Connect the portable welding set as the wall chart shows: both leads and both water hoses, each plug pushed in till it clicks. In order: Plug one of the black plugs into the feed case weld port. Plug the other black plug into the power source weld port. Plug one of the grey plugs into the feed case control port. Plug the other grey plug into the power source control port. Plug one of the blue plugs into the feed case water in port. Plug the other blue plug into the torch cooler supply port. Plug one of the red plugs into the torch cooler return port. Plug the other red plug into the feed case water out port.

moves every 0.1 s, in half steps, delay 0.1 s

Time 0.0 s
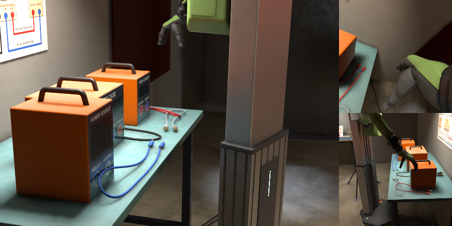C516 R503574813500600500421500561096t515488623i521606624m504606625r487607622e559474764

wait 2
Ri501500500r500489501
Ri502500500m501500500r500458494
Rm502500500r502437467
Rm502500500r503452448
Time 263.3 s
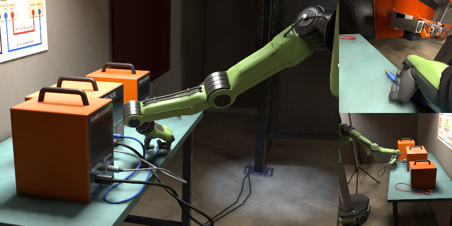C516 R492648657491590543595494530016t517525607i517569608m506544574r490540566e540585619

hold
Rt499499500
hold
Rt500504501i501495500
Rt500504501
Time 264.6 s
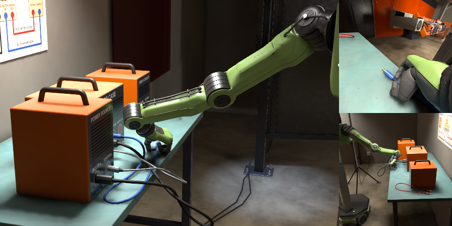C516 R492649657491590543595495530002t518533606i519555608m506544574r490540566e539584618

Rt500507497i501493496m500500498r500501498
Rt501513495i502489493m500500497r500500497
Rm500500497r500500497
Rt501512494i503489493m500500497r500500497
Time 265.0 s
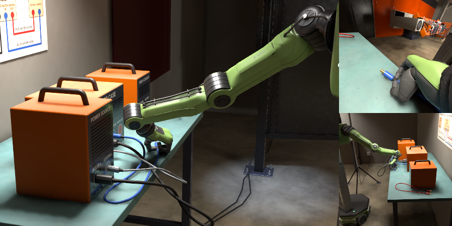C516 R492649657491590543595495530000t518535606i519554608m507544571r490540563e539585618

Rt501513494i503488493m500500497r500500497
Rt500511495i502490494m500500497r500500497
Rt500507497i502493496m500500497r500500497
R500498503498498499500t500509496i502491495m500500497r500501497
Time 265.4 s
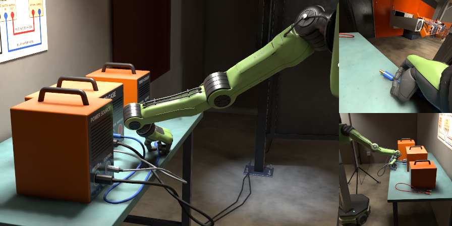C516 R492649657491590543595495530000t518535606i519554608m507544568r490540560e539585618

R499490514498492496500t500510495i501489493m500500497
R498480529499482492500t500507497i499493496m500500497r500501498
R496472542499474492500t500506497
R493472548500468490500m500501498r500501499
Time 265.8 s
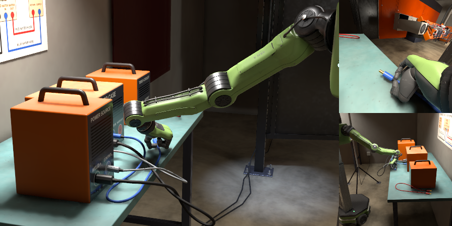C516 R491647661491591541592491538000t518535606i520554609m507544564r490542557e540585621

R492474547502466491500r500501499
R491478541502464491500t500507497
R489478537503464492500r500501500
R490478533505464491500
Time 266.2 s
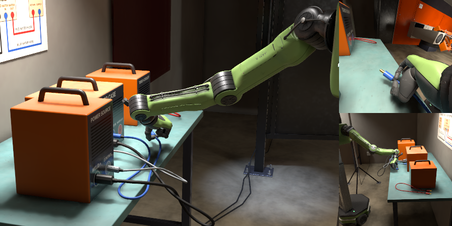C516 R489641670487591539579485559000t518535606i520554609m507545563r490543556e546585630

R489480527505464491500
R490482523505466491500
R492486517503472492500
R493490510504480495500t501508496i501492495
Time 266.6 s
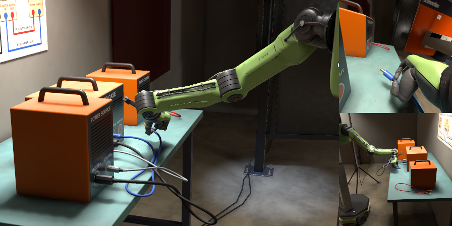C516 R487637676483591539559478578000t518534606i520554609m507545563r490543556e552585639

Rt501510496i501491494
R499498502t501511495i501489493
Rt500512494i500488492
Rt500513493i501487491
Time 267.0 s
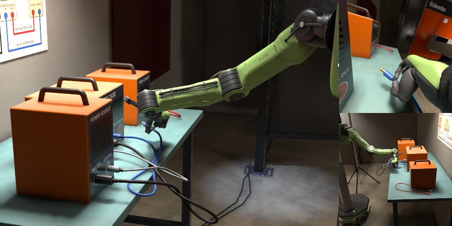C516 R486636676483591539556477580000t518535606i519554609m507545563r490543556e553585640

R500500500500498500500t501514493
Ri502487491 B503500494
B509500484
B516500471
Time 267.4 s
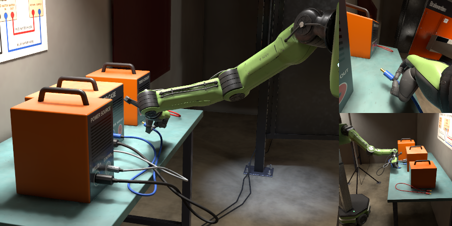C516 R487636678483591539556477580000t518535606i519553609m507545563r490543556e553585640

R497502500 B523499460
R499502502 B528499450
B533498442
B537498434
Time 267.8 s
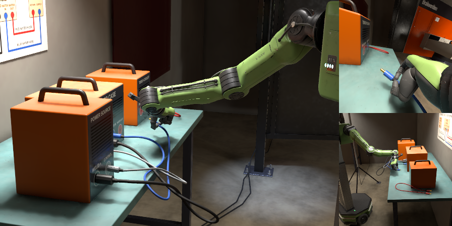C516 R493637691488590541565476572000t518535606i519553609m507545563r490543556e554585645

B541497428
R499500502 B544497424
B546497420
R500500500498502499500t501509495i502490494 B546497420
